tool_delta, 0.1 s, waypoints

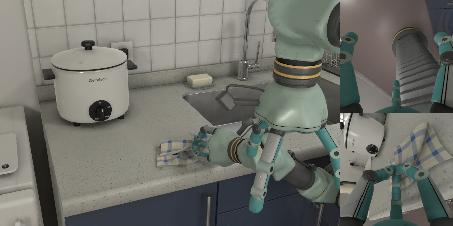R 74 494 899, -52 31 79, 17 95 -26, 0, tips 0 -7 147, 7 3 146, -7 4 147. L 165 323 486, 0 100 0, -37 0 93, 142, tips 0 82 147, 71 -41 147, -71 -41 147. Camera 1398, 0 41 91, 100 0 0

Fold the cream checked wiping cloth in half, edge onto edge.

R500497488489494497545t500531477i463481464m537479463 L500501500500500500500
